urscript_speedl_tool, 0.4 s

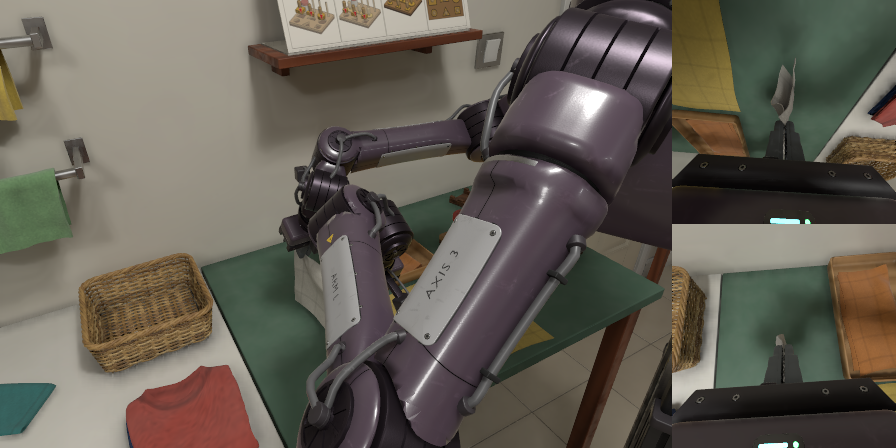R -84 518 782, -26 84 47, 87 0 48, 2. L 5 518 620, -21 90 38, -88 0 -48, 2. Base. Camera 648, -2 51 86, 100 4 0

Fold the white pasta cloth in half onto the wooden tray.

speedl(in_tool([0.135, 0.045, 0.084, 0.00, 0.00, 0.00]), a=5) # right
rq_move(254) # right
speedl(in_tool([-0.143, -0.042, 0.069, 0.00, -0.01, 0.03]), a=5) # left
rq_move(255) # left
set_base([0.000, 0.000, 0.000])
